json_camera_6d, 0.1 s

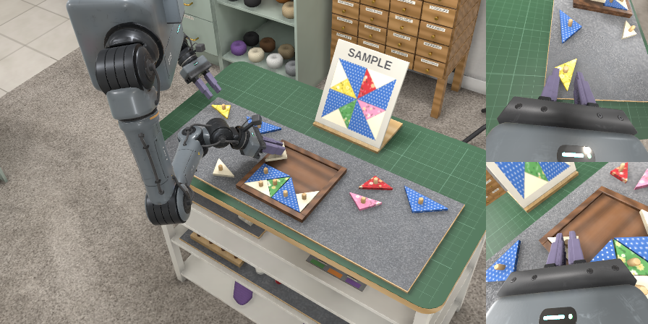R 109 -42 1678, 85 20 48, 24 67 -71, 12. L -101 -239 1888, 62 79 1, -69 55 -47, 30. Base. Camera 1217, -9 -71 -70
{"right": {"position": [0.109, -0.042, 1.678], "rotation": [0.460, -0.720, -0.520, 0.244, 0.666, -0.705], "gripper": 0.012}, "left": {"position": [-0.101, -0.239, 1.888], "rotation": [0.375, -0.283, -0.883, -0.691, 0.550, -0.469], "gripper": 0.030}, "base": [0.000, 0.000, 0.000]}

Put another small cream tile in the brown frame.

{"right": {"position": [0.109, -0.040, 1.681], "rotation": [0.460, -0.718, -0.522, 0.240, 0.667, -0.705], "gripper": 0.000}, "left": {"position": [-0.101, -0.239, 1.888], "rotation": [0.375, -0.282, -0.883, -0.691, 0.550, -0.469], "gripper": 0.030}, "base": [0.000, 0.000, 0.000]}
